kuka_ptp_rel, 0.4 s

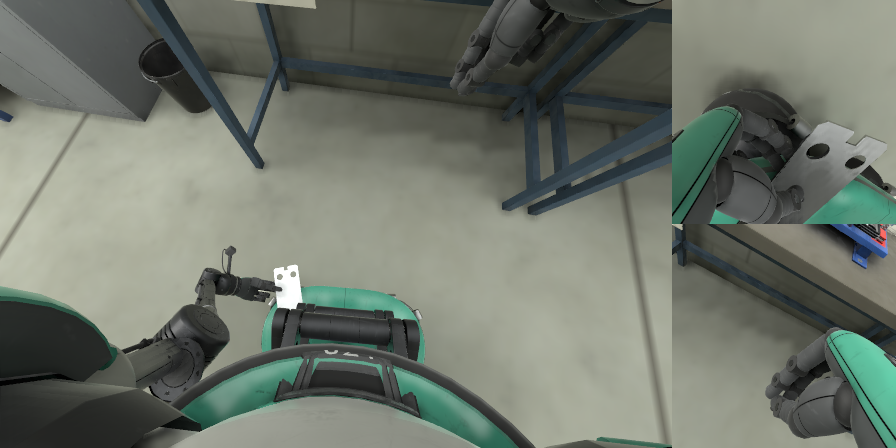R joints 73 43 -34 137 54 -114 75, 472 -124 852, -6 19 -98, 98 -17 -9, 0, tips 15 43 123, 24 51 126, 5 50 125, -10 42 60, -22 41 55. L joints 19 0 55 40 20 -78 16, 209 231 261, -12 -97 -20, -2 -20 98, 21, tips 15 -29 124, 24 -65 125, 7 -65 125, -10 -40 66, -21 -39 60. Torso joints 81. Base. Head 5 52. Camera 221 7 1065, 28 5 -96, 8 -100 -3

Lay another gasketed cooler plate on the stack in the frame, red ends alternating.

L: PTP_REL {A1 0.17, A2 0.15, A3 -0.04, A4 -0.34, A5 -0.01, A6 0.13, A7 0.02}
L: GRIP(16.7)
L: SET_thumb({thumb_x 0.0, thumb_y -4.2, thumb_z 0.0})
L: SET_index({index_x 0.0, index_y 2.2, index_z -0.2})
L: SET_middle({middle_x 0.0, middle_y 3.7, middle_z -0.2})
